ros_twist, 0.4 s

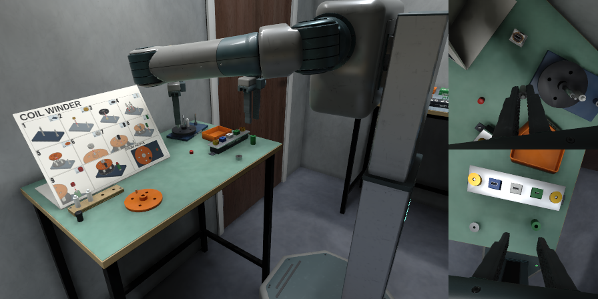R 394 -9 125, 0 0 -100, 1 -100 0, 48. L 674 124 102, -1 0 -100, 72 -70 -1, 12. Base. Camera -195 936 514, 55 -71 -43, -80 -60 -3

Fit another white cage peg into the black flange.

right_twist: {linear: {x: 0.000, y: -0.002, z: 0.000}, angular: {x: 0.00, y: 0.00, z: 0.00}}
right_gripper: {position: 0.048}
left_twist: {linear: {x: 0.142, y: -0.127, z: -0.036}, angular: {x: 0.00, y: 0.00, z: 0.00}}
left_gripper: {position: 0.000}
cmd_vel: {linear: {x: 0.000, y: 0.000}, angular: {z: 0.000}}
